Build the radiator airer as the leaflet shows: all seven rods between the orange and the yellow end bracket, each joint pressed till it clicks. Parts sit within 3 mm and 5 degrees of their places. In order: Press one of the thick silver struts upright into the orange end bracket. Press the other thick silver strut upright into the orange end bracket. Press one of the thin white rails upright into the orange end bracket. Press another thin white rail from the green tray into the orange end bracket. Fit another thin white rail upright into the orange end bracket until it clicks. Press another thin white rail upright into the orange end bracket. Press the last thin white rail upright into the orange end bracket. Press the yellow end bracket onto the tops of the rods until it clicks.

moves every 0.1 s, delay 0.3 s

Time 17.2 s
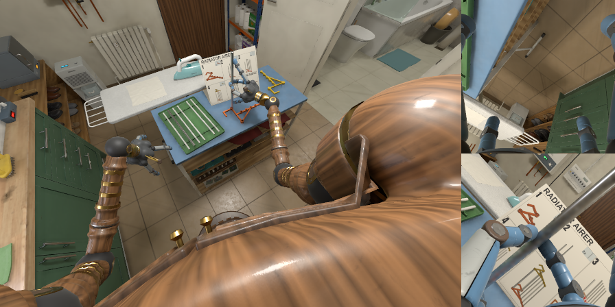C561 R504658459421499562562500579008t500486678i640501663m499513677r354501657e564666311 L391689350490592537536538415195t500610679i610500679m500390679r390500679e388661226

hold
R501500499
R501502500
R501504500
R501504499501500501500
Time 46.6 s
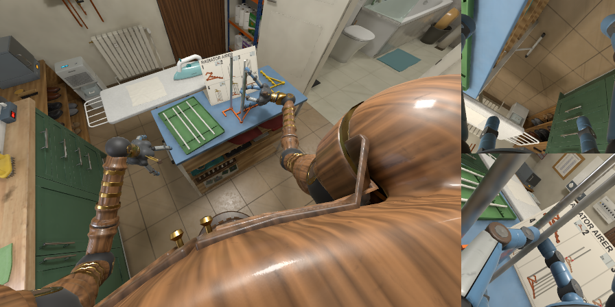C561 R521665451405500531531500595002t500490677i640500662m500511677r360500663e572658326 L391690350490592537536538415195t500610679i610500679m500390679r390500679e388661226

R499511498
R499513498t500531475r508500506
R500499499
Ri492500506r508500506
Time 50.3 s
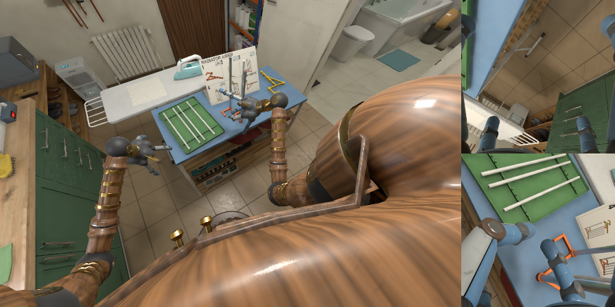C561 R499670407430565529549515586017t500482679i644500659m500518679r360500663e557672295 L391690350490592537536538415195t500610679i610500679m500390679r390500679e388661226

R454514522492506487500
R455516524492506486500
R457517526492506486500
R459517526492506486500
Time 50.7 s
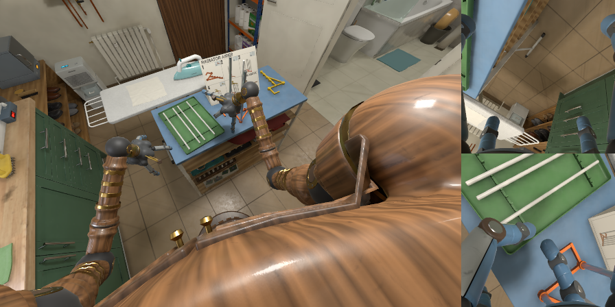C561 R478677415448582524559515579017t500482679i644500659m500518679r360500663e556666314 L391690350490592537536538415195t500610679i610500679m500390679r390500679e388661226

R461518526492506486500e470460554
R466518524492506487500
R472518522493506487500
R477517518493505488500
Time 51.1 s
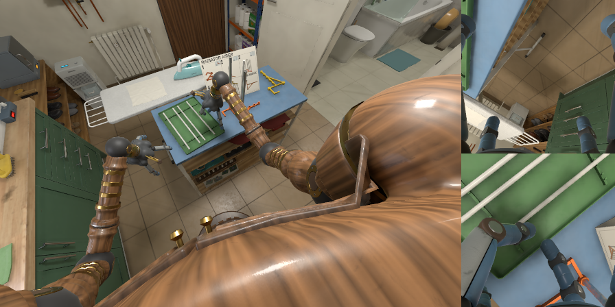C561 R460686427469594516569511572017t500482679i644500659m500518679r360500663e545651338 L391690349490592537536538415195t500610679i610500679m500390679r390500679e388661226

R482515514494505490500
R486514512495505491500
R491515508495504492500
R495514504496504493500
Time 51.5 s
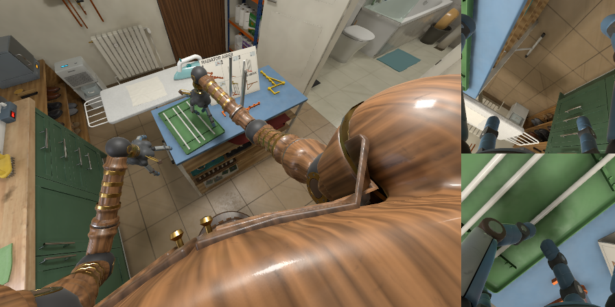C561 R450694435489599506576505565017t500482679i644500659m500518679r360500663e528634352 L391690349491592537536538415195t500610679i610500679m500390679r390500679e388661225

R499509501497502495500
R501502500
hold
hold
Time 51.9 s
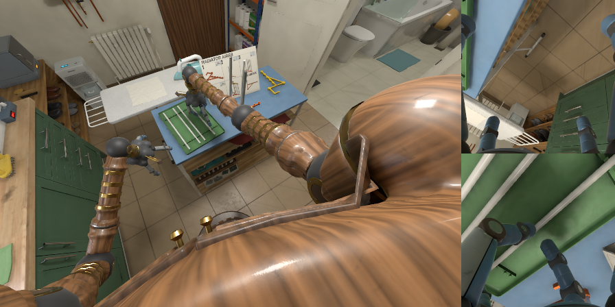C561 R448700437500600500580500560017t500482679i644500659m500518679r360500663e515621357 L392690349491592537536538415195t500610679i610500679m500390679r390500679e389661225

hold
hold
hold
R502499499
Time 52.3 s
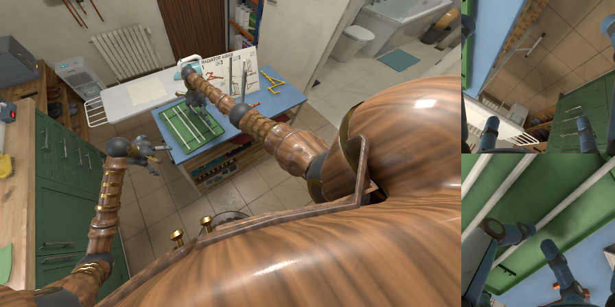C561 R447701438500600500580500561017t500482679i644500659m500518679r360500663e514621357 L391690349491592537536538415195t500610679i610500679m500390679r390500679e388661225

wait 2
R501506498
R501514498501501500500
R501515499
R501512499
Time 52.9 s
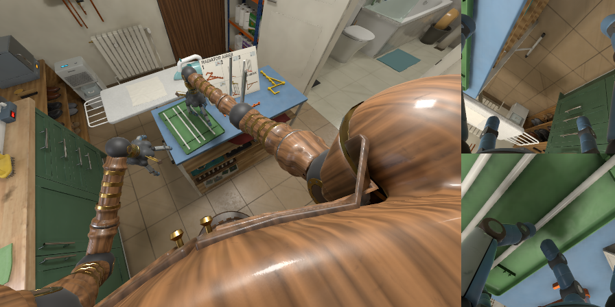C561 R447703438500600500580500561017t500482679i644500659m500518679r360500663e514621357 L391690349491592537536538415195t500610679i610500679m500390679r390500679e388661225

R501510498
R501508498
R502504498
hold
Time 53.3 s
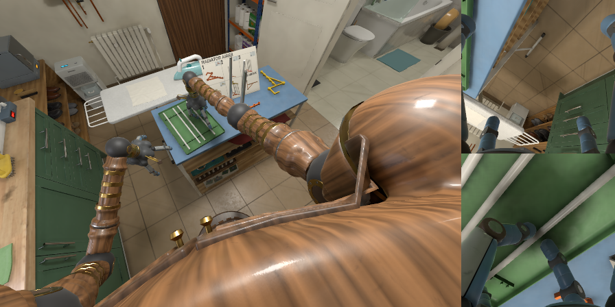C561 R447708438500600500580500560017t500482679i644500659m500518679r360500663e512621356 L391690349491592537536538415195t500610679i610500679m500390679r390500679e388661225

hold
R502501499t500502500i502500498m500497500
Rt500504500m500495500
Rt500504500m500495500
